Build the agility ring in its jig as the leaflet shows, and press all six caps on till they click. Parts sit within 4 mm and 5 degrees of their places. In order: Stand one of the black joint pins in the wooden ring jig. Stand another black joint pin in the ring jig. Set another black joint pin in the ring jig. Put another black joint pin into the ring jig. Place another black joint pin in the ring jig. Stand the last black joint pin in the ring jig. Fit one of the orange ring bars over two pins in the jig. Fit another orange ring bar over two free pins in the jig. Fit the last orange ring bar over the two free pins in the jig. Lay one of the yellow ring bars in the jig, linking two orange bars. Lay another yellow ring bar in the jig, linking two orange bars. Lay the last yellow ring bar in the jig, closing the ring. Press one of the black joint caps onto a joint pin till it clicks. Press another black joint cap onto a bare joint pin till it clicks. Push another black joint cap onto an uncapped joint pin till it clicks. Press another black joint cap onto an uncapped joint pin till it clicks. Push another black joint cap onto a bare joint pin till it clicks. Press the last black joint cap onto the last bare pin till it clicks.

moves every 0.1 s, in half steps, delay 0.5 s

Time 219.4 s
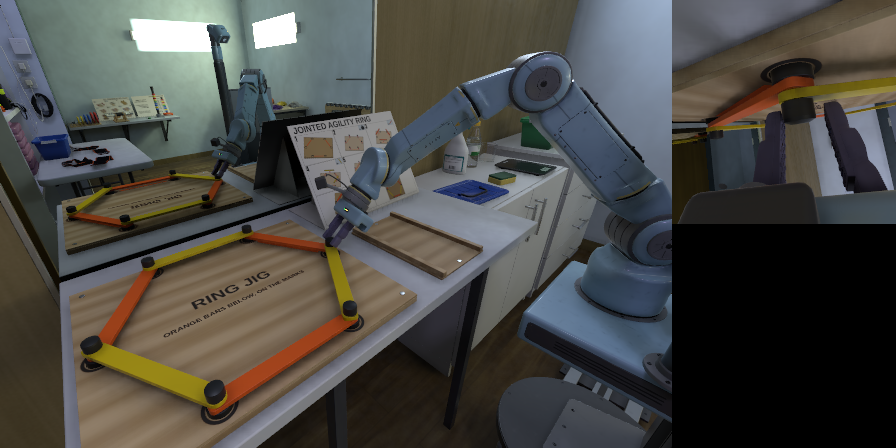C527 R489588407438572469544500410034e590509409

R501460503500500500538
R512450507
R527446514
R548446520
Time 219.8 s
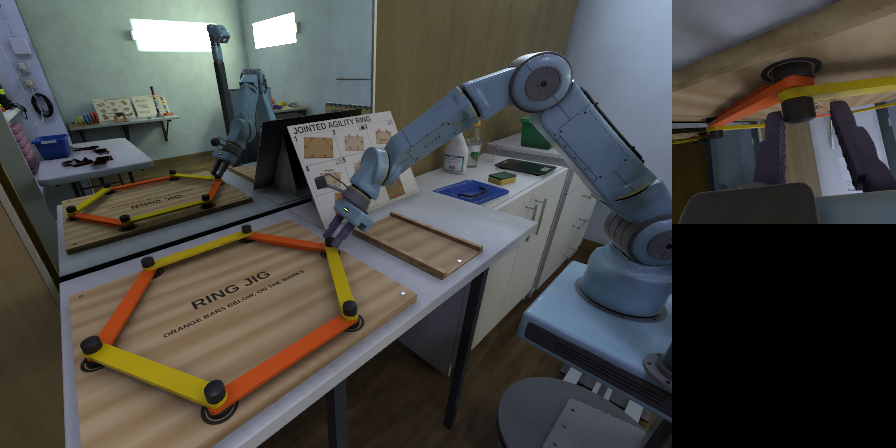C527 R489587408438572469544500410034e591508409

R566446528
R582458532
R587470535
R589478536
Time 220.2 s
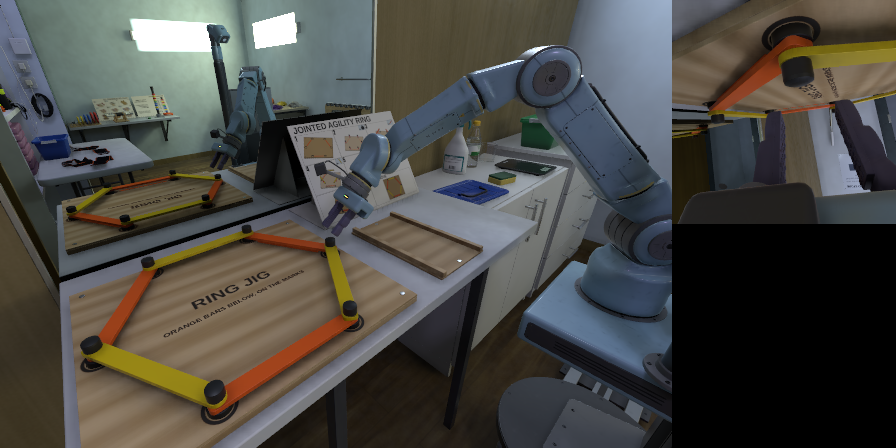C527 R490579409437572469544500410043e593505408

R590482534
R583484531
R569486527
R551490519
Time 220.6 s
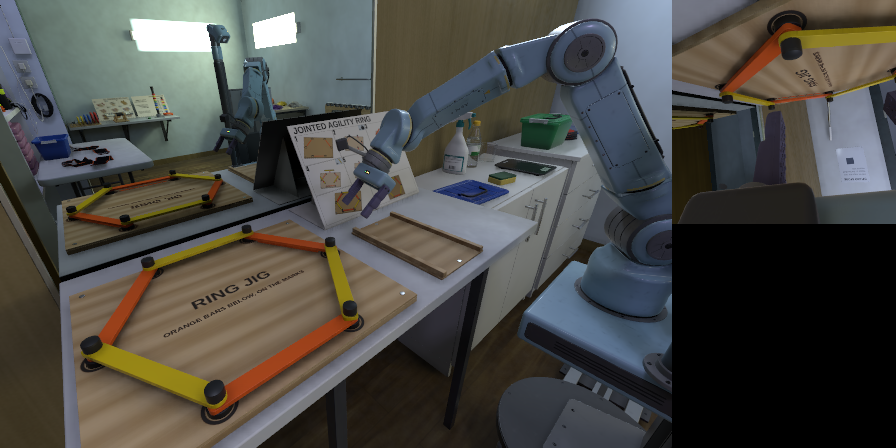C527 R506568415437572469544500410072e610494409

R533494514
R517498507
hold
hold
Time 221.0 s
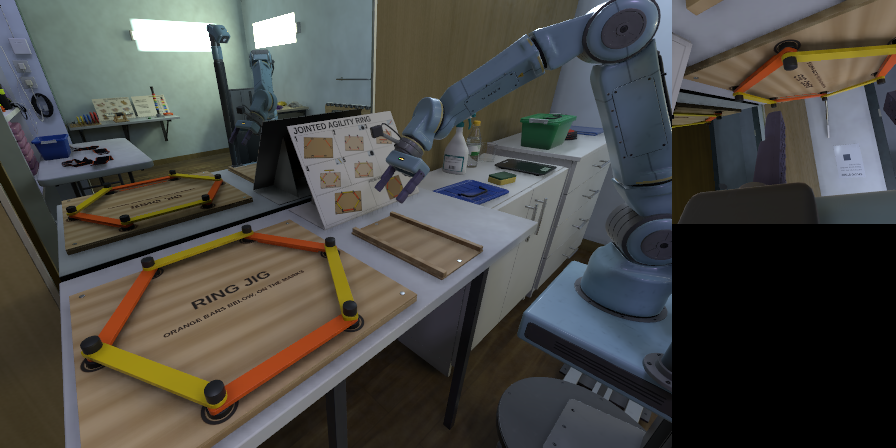C527 R524563422437572469544500410072e624487409

hold
hold
hold
hold
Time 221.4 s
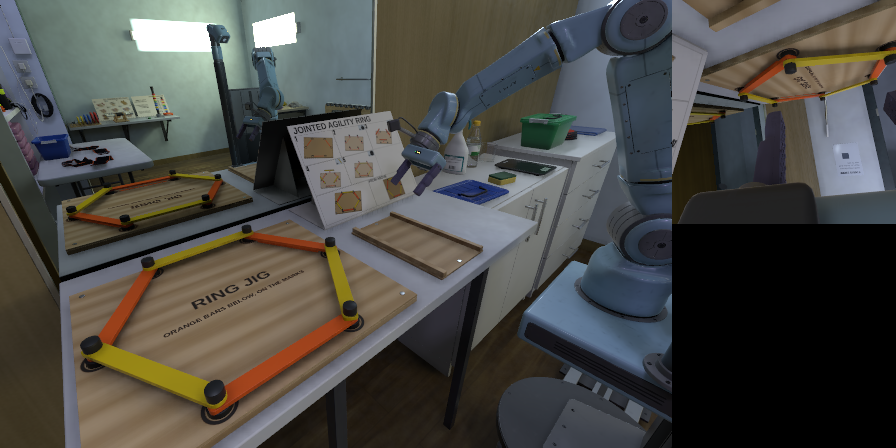C527 R530562425437572469544500410072e627486409

hold
hold
hold
hold
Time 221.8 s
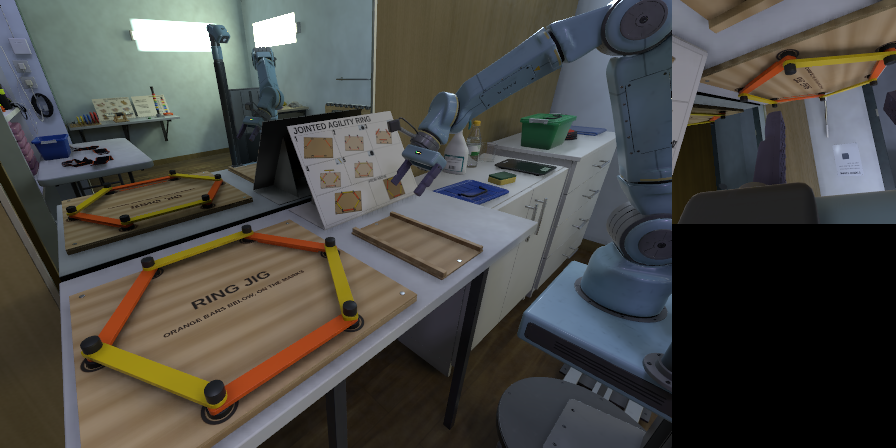C527 R530562425438572469544500410072e627486409

hold
hold
hold
hold
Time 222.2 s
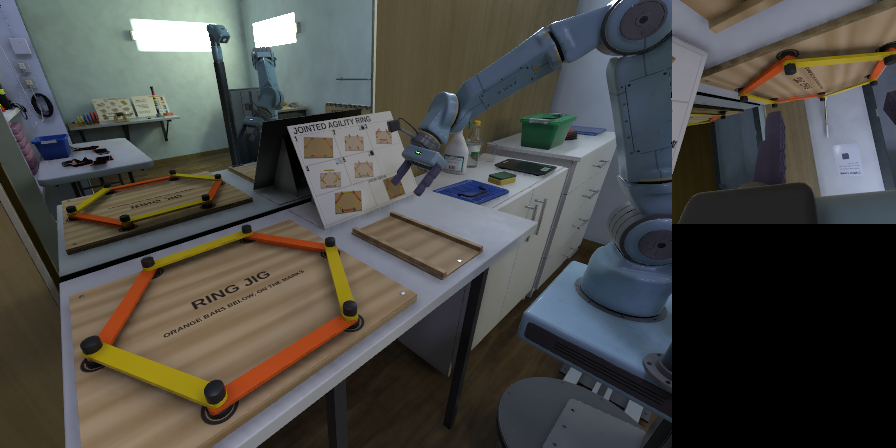C527 R530562425438572469544500410072e627486409

done
